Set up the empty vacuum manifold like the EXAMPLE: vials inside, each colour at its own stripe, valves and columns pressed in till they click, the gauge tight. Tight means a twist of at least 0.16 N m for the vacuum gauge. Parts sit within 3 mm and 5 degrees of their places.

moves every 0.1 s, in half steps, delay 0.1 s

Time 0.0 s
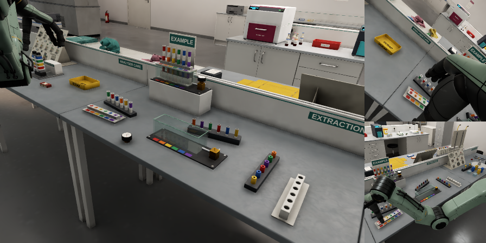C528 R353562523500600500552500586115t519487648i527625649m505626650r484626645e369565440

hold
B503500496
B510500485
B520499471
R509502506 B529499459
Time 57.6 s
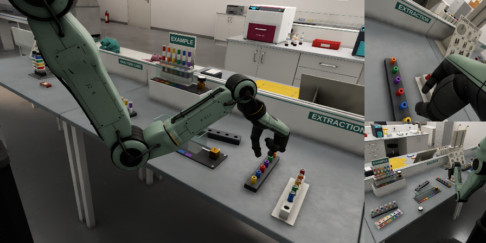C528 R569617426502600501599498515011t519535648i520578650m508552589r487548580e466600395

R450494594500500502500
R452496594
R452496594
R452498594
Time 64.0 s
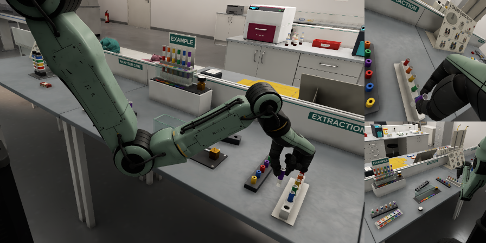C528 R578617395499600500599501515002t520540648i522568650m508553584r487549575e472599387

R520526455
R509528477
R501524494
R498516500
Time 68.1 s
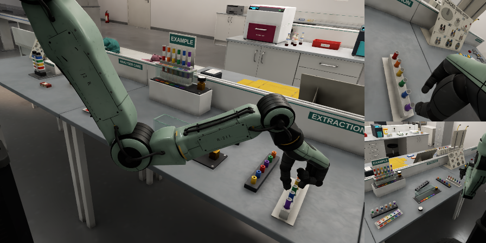C528 R582617387501600500599499515012t519535649i521578650m508552590r487548580e472592383

R500458500e502460498
R500462500e502460500
R500460500e502460500
R500460500e502460500
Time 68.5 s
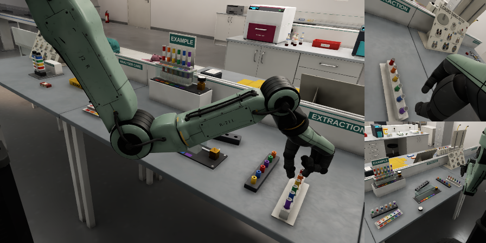C528 R582607387501600500599499515012t519535649i521578650m508552590r487548580e472583383

R500462500e500460500
R500462500e500458500
R500460500e500458500
R500458500e502458500
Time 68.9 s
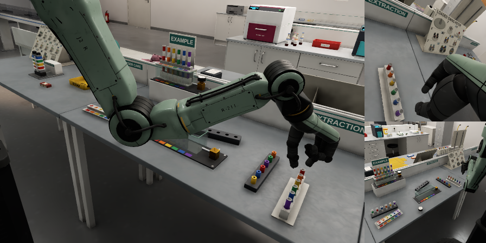C528 R582598387501600500599499515012t519535649i521578650m508552590r487548580e472574383

R500462500e500460500
R500472500e498462500
R500484500e498474500
hold
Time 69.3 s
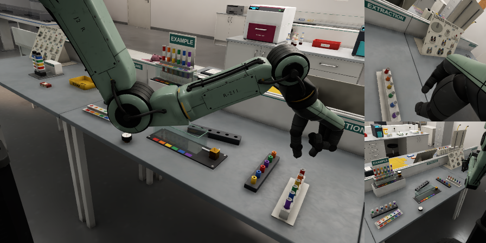C528 R582591387501600500599499515012t519535649i521578650m508552590r487548580e472565383

hold
hold
hold
R500510502500494500500t500499500i500501500
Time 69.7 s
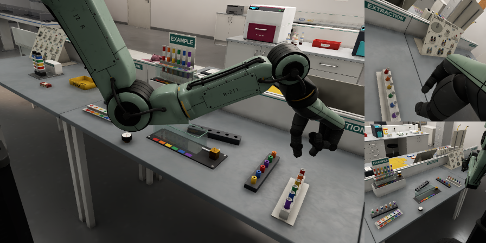C528 R582591387501600500599499515012t519535649i521578650m508552590r487548580e472564383

R501520504500488500500t500495500i499504500
R506526509500482500500t500492500i499508500
R511526517500476500500t500490500i499510500
R515524524500472500500
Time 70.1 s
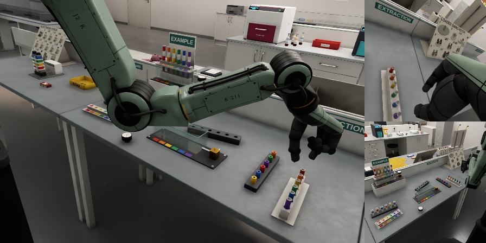C528 R583596388501600500596499526021t519528649i520584650m508553590r487548580e472563383

R519522526500470500500
R519524528502470500500t500498500
R518524530502468500500
R518524530500468500500
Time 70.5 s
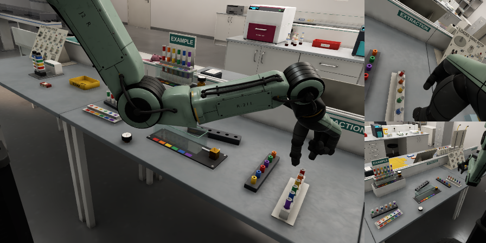C528 R587601394500600500588500548029t519523649i520589650m508553590r487548580e478561382

R521526529500468500500
R519532528500468500500
R519538528500470498500
R515548524500470498500
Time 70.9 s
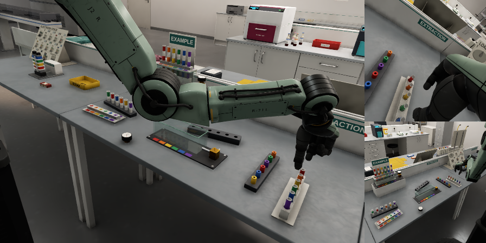C528 R591608401499600500573501568029t519523649i520589650m508553590r487548580e486556382

R512554521500472500500
R507554514502480500500
R505550507502486498500
R502540502
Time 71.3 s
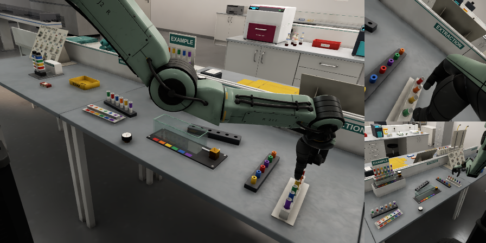C528 R594620404499600500559501581029t519523649i520589650m508553590r487548580e495550382

R500528500
R498514500500500500500
hold
R500500500
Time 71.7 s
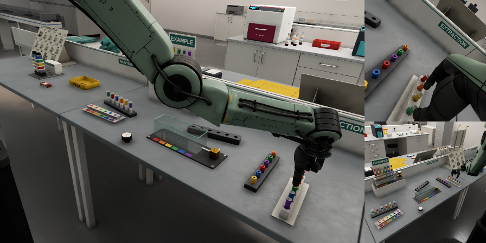C528 R594625405499600500558500582029t519523649i520589650m508553590r487548580e498547382

hold
R500500500
R500506498498500500500
R500516498498502498500
R502530500
R500538500500500500500t500503500i500497500
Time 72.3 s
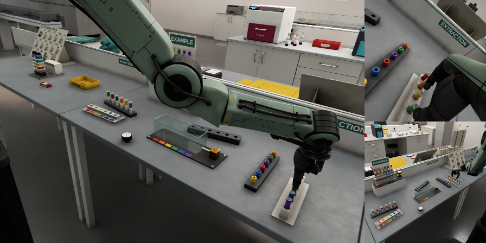C528 R594628404500600500558500581029t519523649i520589650m508553590r487548580e498547382

R500528500t500506500i500494500
R500516500i500493500
R500506500t500505500i500494500
Rt500504499i500495499
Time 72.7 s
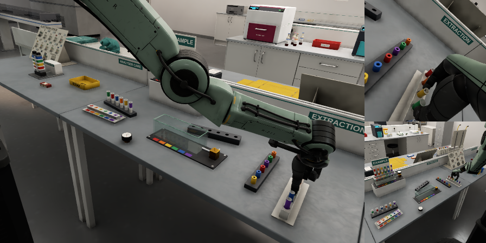C528 R594633404500600500558500581023t519526649i520585651m508552590r487548580e501544382

Rt501509498i501491497m500500497r500500497
Rt501514497i502485496m500499496r500500496
R500502500t501515497i502485496m500500496
Rt501516497i502485497m500500496r500500497
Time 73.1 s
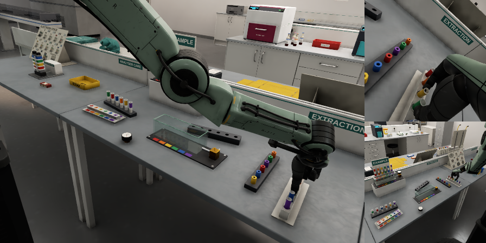C528 R594633404500600499558500581021t519527649i520583650m508552586r487548576e501544382

R500498500m500500496r500500497
R500494500m500500496r500500497
R500488500m500500496r500501497
R500478500m500500496r500501497
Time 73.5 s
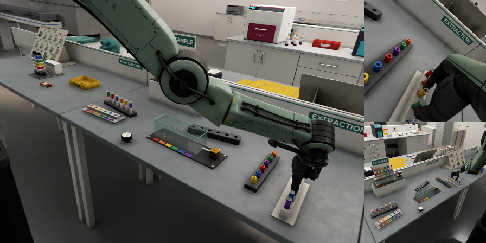C528 R594633404500600499558500581021t519528649i520583650m508552581r487549573e500545382

R495468505500498500500m500500496r500501497
R485460513500494500500m500501497r500501497
R468456526500486500500
R455454540500478500500m500501499r500501498
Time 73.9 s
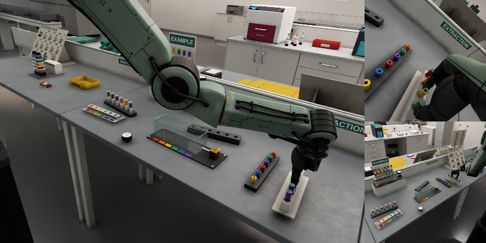C528 R592626406501600499555500583021t519528649i520583650m508553577r487550569e496549383

R443458549500472500500m500501499r500502499
R436462554500468502500
R433468555502468502500
R435470558502468502500
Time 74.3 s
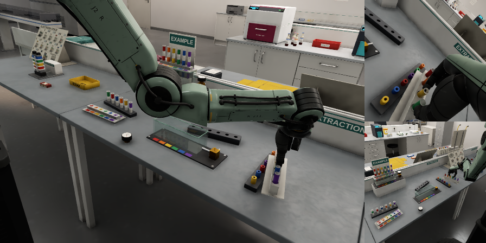C528 R579617417501600499536500593022t519528649i520583650m508554576r487552567e487555386

R433474557502468502500
R433476557500468502500
R433480557500468502500
R433480557502468502500
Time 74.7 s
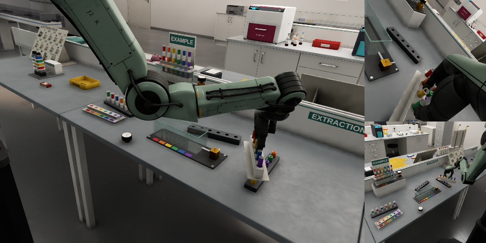C528 R564611430502600499513501599022t519528649i520583650m508554576r487552567e480560390

R433482557502466502500
R433482557502466502500
R433484557501468504500
R433484557500468502500
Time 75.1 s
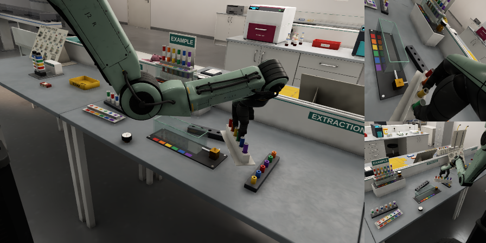C528 R549607442501600500488500599022t519528649i520583650m508554576r487552567e475562395

R432486559500468502500
R433488557502468502500
R433488557502468502500t502515497
R435490558502468502500
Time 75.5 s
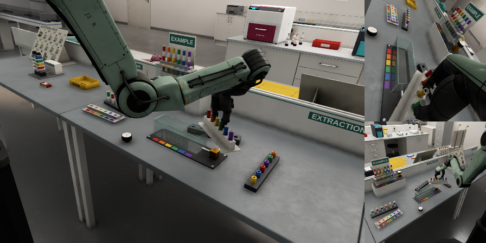C528 R534605455501600500464501593022t519528649i520583650m508554576r487552567e470563400

R435492558502468502500
R433492557500468502500
R433494557500468500500
R433496557502468500500
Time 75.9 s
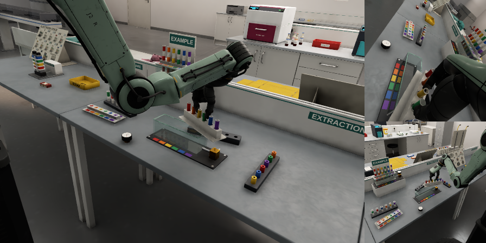C528 R519603468501600499442501582022t520528649i520583650m508554576r487552567e467564405

R433500555502468502500
R437504554500470502500
R447514546500474502500
R460522533502482502500
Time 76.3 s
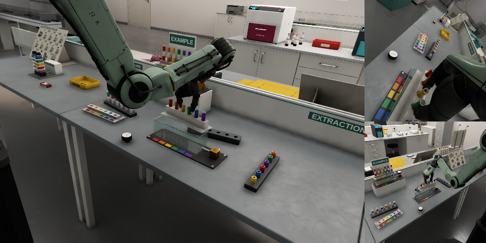C528 R505604480501600499425501566022t520528649i520583650m508554576r487552567e465563412

R478526516502490500500
R493524505
R500514498
hold
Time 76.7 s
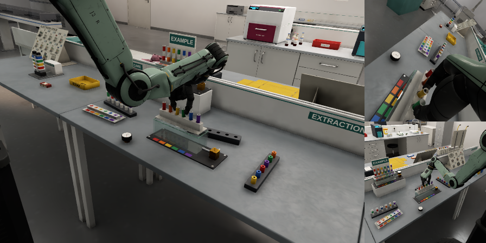C528 R501609484501600500420501560022t520528649i520583650m508554576r487552567e464563414

R500498500t500515496
hold
Rt501515497
hold
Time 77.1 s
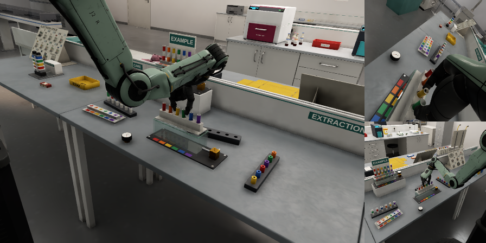C528 R501610484501600500421500561022t519528648i520583650m508554576r487552567e463563414

hold
R500500502
R497502504
R498504502500498500500
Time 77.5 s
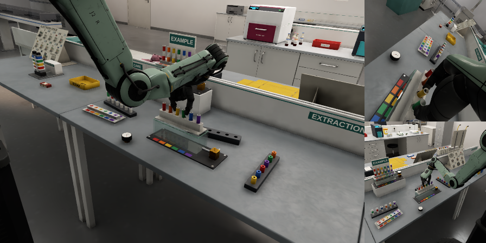C528 R501610484501600500421500561022t519528649i520583650m508554576r487552567e463563414

R498508500
R500510500
R500512500
R500516500
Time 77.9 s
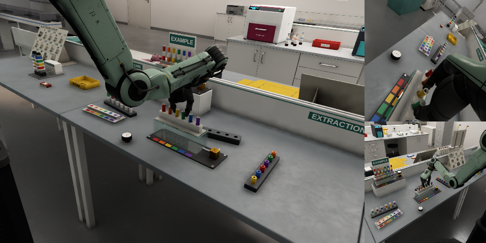C528 R501612484500600500420500560022t519527649i520583650m508554576r487552567e463563414

R498524500
R498534500i502487497
R498542502i501490498
R495552503i501492498
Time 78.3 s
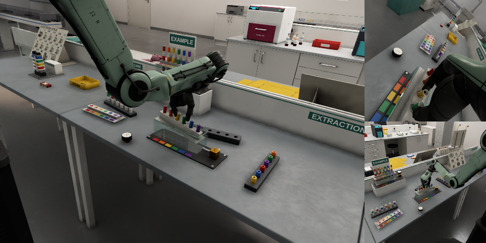C528 R502617483500600501420499560024t520523649i520578650m508554575r487552567e464563414

R493552505t501517496i502487496
R497534504t501514497i502484496
R498528500
R498520498t501516497i502486496
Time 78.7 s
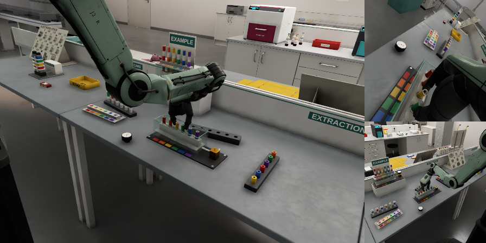C528 R501627484500600500420500560023t519525649i520580650m508554575r487552567e463563414

R498516500
R500512502
R500508500
hold
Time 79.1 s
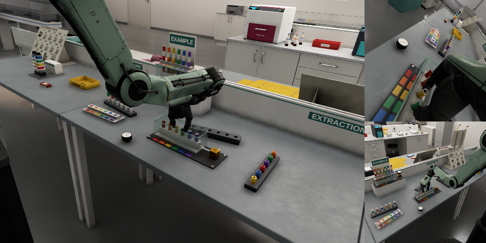C528 R501630484501600500420501560022t519526649i520581650m508554575r487552567e463563414

hold
hold
Rt501514497
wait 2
Rt501513498i502487497
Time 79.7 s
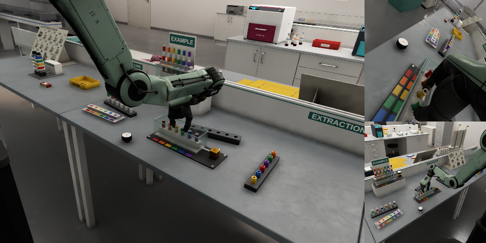C528 R501630484501600500420501560022t519526648i520582650m508554575r487552567e463563414

R500502500t501506499i501494499
Rt500499500i500501500
R500498500
R500490500
R500482500t500499500i500501500
R500470500t500498500i500502500
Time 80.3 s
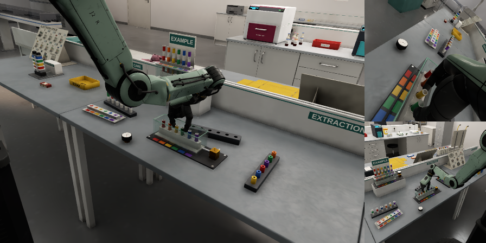C528 R501629484501600500420501560025t519525648i520583650m508554575r487552567e463563414

R500456498t500497500
R500444500t500499500i500503500m500499504r500498503
R500442500t500501500i499503500m500498508r500497507
R502462500m500498509r500497508
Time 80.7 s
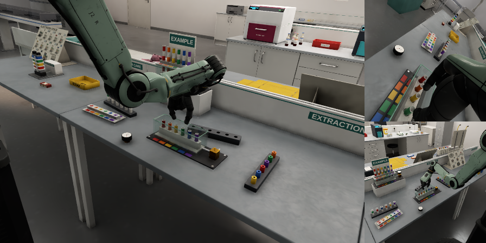C528 R501618484501600501420500560028t519522648i520586650m508553578r487551569e463563414

Rm500500508r500499507
Ri500501500m499500506r500499505
R500500500m500500503
Rm500500502r500500502
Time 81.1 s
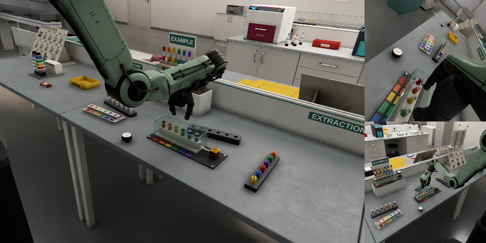C528 R501615484501600500420500560028t519524648i519589650m508552588r487548578e463563414

hold
Rt500496501i501505501m499500506
Rt500485502i500517502m498506526
Rt500474501i507528501m497533551
Rt501473499i510528498m500561551
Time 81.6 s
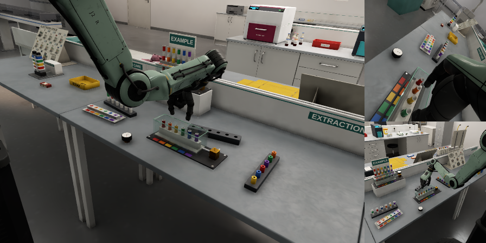C528 R501615484501600500420500560045t519514650i520602652m506554608r487549580e463563414

Rt500478497m502559530
Ri505507498m502540508
Rm501519500
hold
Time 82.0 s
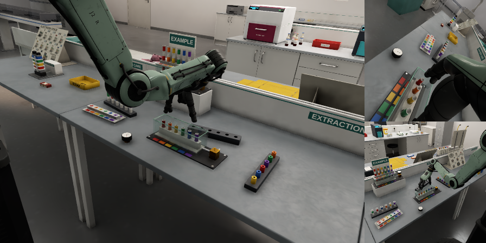C528 R501615484501600500420500560115t519488648i530624650m508620650r487549580e463563414

R498500500500502500500t500501500i500499500m500498499
R495504503500506500500t500505501i500496500m500492500
R488508508500514500500t500508501i500494499m500489500
R474510517500522500500t500510501i500494499m500489501
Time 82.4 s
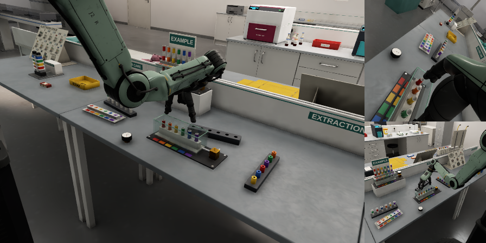C528 R500616484500600500422500563108t519491648i530616652m508619650r487549580e462563413

R456510525500526500500t500510500m500489500
R435508537502532500500t500510500i500494499m500490500
R421508545502536500500t500510500i500492500m500490500
R414506551500536500500t500511500i500491500m500490500
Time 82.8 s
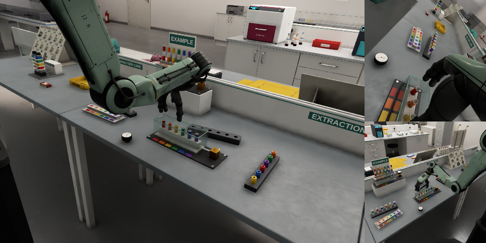C528 R489618491500600500438500579084t519504649i530609650m508605650r487549580e454567410

R409504554502536500500t500511500i500490500m500489500
R406506556502536500500t500510500i500490500m500489500
R405506556502536500500t500510500i501490500m500495500
R405504556502536500500t500509500i500490500m500495500
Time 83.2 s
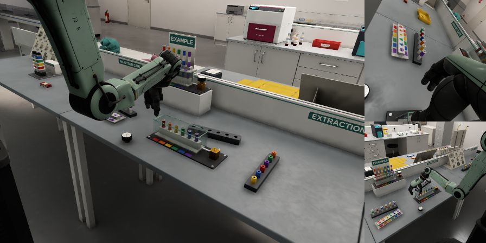C528 R469619504500600499462501593058t519517649i530596650m508591650r487549580e443570405

R405504556502536500500t500502500i500495500
R405506556504534501500t500503500i500496500m500497500
R406506558504534499500t500501500
R406508558502536498500t501506499i500495499m500497499r500500499
